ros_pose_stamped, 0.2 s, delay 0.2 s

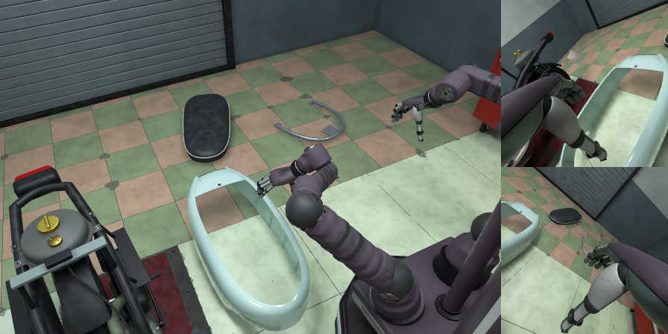R 470 -179 741, 0 0 -100, 100 0 0, 114, tips 15 -24 137, 21 109 141, 4 109 141, -13 110 136, -28 111 118. L 587 286 520, 9 7 -99, -49 -87 -11, 108, tips 15 19 139, 21 -103 141, 4 -104 140, -13 -104 136, -28 -107 120. Camera -346 783 1610, 69 -28 -67, -42 -91 -4
right_pose: {position: {x: 0.4701, y: -0.1792, z: 0.7413}, orientation: {x: 0.707, y: 0.707, z: -0.001, w: 0.000}}
right_gripper: {position: 0.1142}
right_thumb: {thumb_x: 0.0151, thumb_y: -0.0244, thumb_z: 0.1374}
right_index: {index_x: 0.0210, index_y: 0.1092, index_z: 0.1406}
right_middle: {middle_x: 0.0039, middle_y: 0.1095, middle_z: 0.1405}
right_ring: {ring_x: -0.0125, ring_y: 0.1100, ring_z: 0.1359}
right_little: {little_x: -0.0281, little_y: 0.1111, little_z: 0.1181}
left_pose: {position: {x: 0.5866, y: 0.2856, z: 0.5205}, orientation: {x: -0.965, y: 0.255, z: -0.037, w: 0.045}}
left_gripper: {position: 0.1078}
left_thumb: {thumb_x: 0.0153, thumb_y: 0.0192, thumb_z: 0.1390}
left_index: {index_x: 0.0210, index_y: -0.1035, index_z: 0.1406}
left_middle: {middle_x: 0.0041, middle_y: -0.1037, middle_z: 0.1405}
left_ring: {ring_x: -0.0125, ring_y: -0.1043, ring_z: 0.1359}
left_little: {little_x: -0.0280, little_y: -0.1071, little_z: 0.1201}

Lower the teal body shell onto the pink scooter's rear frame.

right_pose: {position: {x: 0.4699, y: -0.1794, z: 0.7413}, orientation: {x: 0.707, y: 0.707, z: 0.000, w: 0.000}}
left_pose: {position: {x: 0.6575, y: 0.2483, z: 0.4388}, orientation: {x: -0.991, y: 0.109, z: -0.045, w: 0.060}}
left_gripper: {position: 0.1077}
left_thumb: {thumb_x: 0.0152, thumb_y: 0.0198, thumb_z: 0.1388}
left_index: {index_x: 0.0210, index_y: -0.1033, index_z: 0.1406}
left_middle: {middle_x: 0.0040, middle_y: -0.1043, middle_z: 0.1405}
left_ring: {ring_x: -0.0126, ring_y: -0.1050, ring_z: 0.1359}
